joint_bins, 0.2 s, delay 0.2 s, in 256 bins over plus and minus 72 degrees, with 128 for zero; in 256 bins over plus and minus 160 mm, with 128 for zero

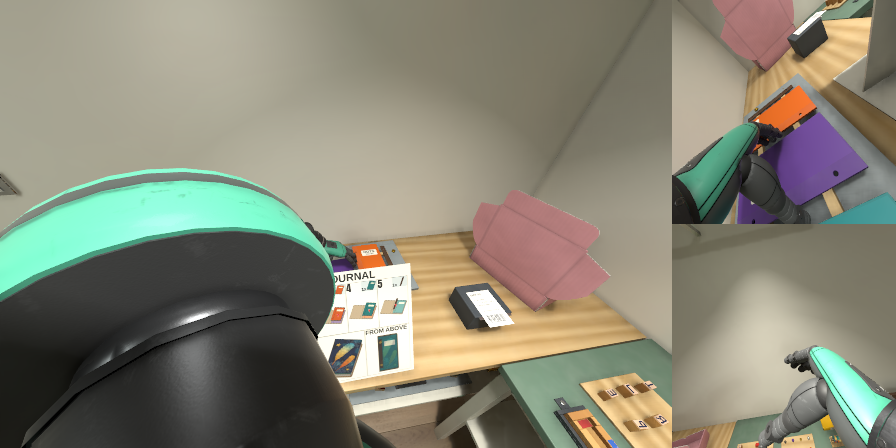R joints 81 110 -35 117 94 -62 75, 380 -427 720, 67 43 -60, 67 -71 24, 96, tips 15 -12 123, 21 106 124, 4 106 125, -13 107 122, -28 104 102. L joints -15 54 5 66 105 -42 -73, 354 548 36, 7 -2 -100, -93 35 -7, 96, tips 15 16 121, 21 -109 122, 4 -110 124, -13 -111 119, -28 -108 100. Torso joints 422. Base. Head 58 38. Camera 48 73 694, 42 67 -62, 85 -53 0

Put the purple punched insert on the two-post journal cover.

128 128 128 128 128 128 128 255 128 128 128 128 128 128 128 128 128 128 128 128 128 128 128 127 128 129 128 128 128 128 255 128 128 128 128 128 128 128 128 128 128 128 128 128 128 128 128 128 128 128 128 128
